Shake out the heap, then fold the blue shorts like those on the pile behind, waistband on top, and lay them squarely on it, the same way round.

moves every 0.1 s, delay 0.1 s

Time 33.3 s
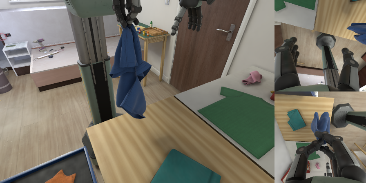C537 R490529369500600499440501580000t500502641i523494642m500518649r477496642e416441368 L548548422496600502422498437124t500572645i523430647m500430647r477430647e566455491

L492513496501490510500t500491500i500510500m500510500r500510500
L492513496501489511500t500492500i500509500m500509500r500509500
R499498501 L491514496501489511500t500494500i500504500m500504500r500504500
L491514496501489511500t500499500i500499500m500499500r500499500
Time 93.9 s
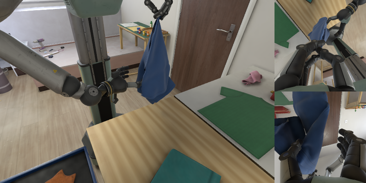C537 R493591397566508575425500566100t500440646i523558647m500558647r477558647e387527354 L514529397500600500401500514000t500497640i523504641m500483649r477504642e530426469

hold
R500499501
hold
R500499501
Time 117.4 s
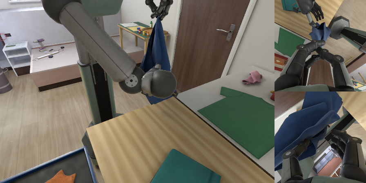C537 R508586382492547588453576456061t500460645i523539647m500539646r477539646e445517366 L514528397500600500419500558000t500497640i523504641m500483649r477504642e527424470

R495493499503500500500 L499499502500498500500
R495492500503500500500 L499499502500498500500
R495494501502500500500 L500499501500498500500
R495495501502500500500 L500499501500497500500
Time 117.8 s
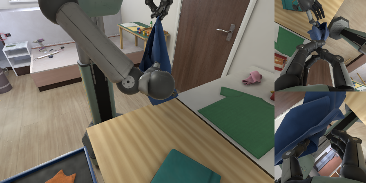C537 R507584381492543590453578459061t500460645i523539647m500539646r477539646e443517365 L514529397500600500417500556000t500497640i523504641m500483649r477504642e527424470

L499499501500496500500
R497499502501500500500 L499499502500494500500
R497499503 L500499502500492500500
L500499502499492500500
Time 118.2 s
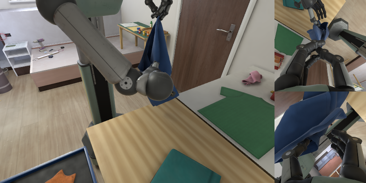C537 R506583381492541591453579461061t500460645i523539647m500539646r477539646e442517364 L514529397500600500413500550000t500497640i523504641m500483649r477504642e527424470

R497499503 L499499501499492500500
R496499504 L499499501500492500500
R496500505 L499499501500491500500
R496501505 L499499502500491500500
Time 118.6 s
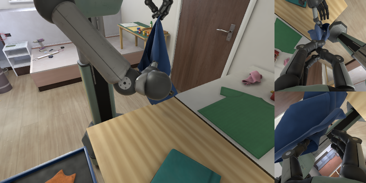C537 R505583382492541591453579461061t500460645i523539647m500539646r477539646e441516363 L514529397500600500408500538000t500497640i523504641m500483649r477504642e529425470

R496502505 L499499502500492500500
R496502505 L499499501500492500500
R496502505 L499499501500492500500
R496502505 L500499501500493500500
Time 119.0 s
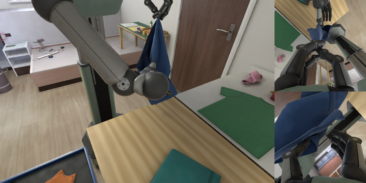C537 R503584383492541591453579461061t500460645i523539647m500539646r477539646e440516363 L514529397500600500404500526000t500497640i523504641m500483649r477504642e530426469

R497502505 L500499502500495500500
R498501504 L499499502500497500500
hold
L499499501500499500500
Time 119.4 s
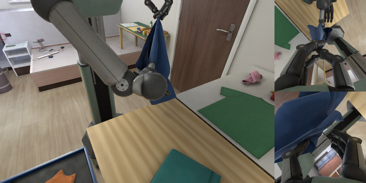C537 R503586384492541591453579461061t500460645i523539647m500539646r477539646e440515362 L514529397500600500402500520000t500497640i523504641m500483649r477504642e530426469

hold
hold
hold
hold
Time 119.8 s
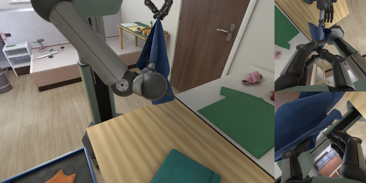C537 R503586384492541591453579461061t500460645i523539647m500539646r477539646e440515362 L514529397500600500402500519000t500497640i523504641m500483649r477504642e530426469

hold
hold
hold
hold
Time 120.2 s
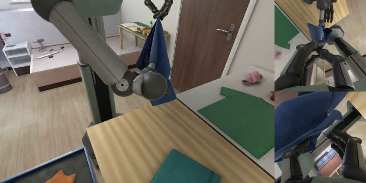C537 R503585384492541591453579461061t500460645i523539647m500539646r477539646e440515362 L514529397500600500402500519000t500497640i523504641m500483649r477504642e530426469

hold
hold
hold
hold
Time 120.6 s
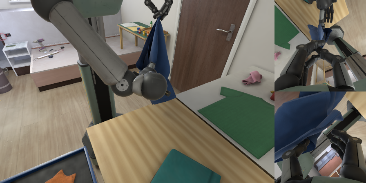C537 R503585384492541591453579461061t500460645i523539647m500539646r477539646e440515362 L514529397500600500402500519000t500497640i523504641m500483649r477504642e530426469

hold
hold
hold
hold
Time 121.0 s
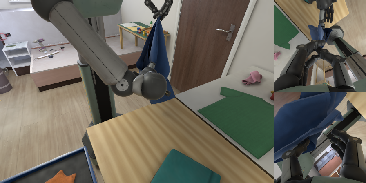C537 R503585384492541591453579461061t500460645i523539647m500539646r477539646e440515362 L514529397500600500402500519000t500497640i523504641m500483649r477504642e530426469

hold
hold
hold
hold
